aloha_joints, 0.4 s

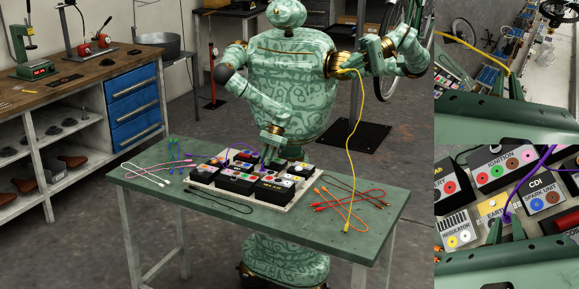R joints 98 -14 -126 107 -150 96 -65, 353 44 928, 52 -12 -84, -21 -98 1, 20. L joints 130 75 -94 80 -71 70 -137, 541 418 1423, 75 -57 -33, 29 -17 94, 11. Torso joints 395. Base. Camera 1938 888 1877, -75 -51 -43, -54 84 -5
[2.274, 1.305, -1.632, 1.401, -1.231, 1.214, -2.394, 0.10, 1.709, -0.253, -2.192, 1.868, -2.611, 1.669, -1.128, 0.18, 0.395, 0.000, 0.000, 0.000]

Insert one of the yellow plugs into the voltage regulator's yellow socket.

[2.440, 1.367, -1.761, 1.760, -1.617, 1.212, -1.749, 0.00, 1.772, -0.251, -2.107, 1.918, -2.571, 1.837, -1.020, 0.19, 0.395, 0.000, 0.000, 0.000]
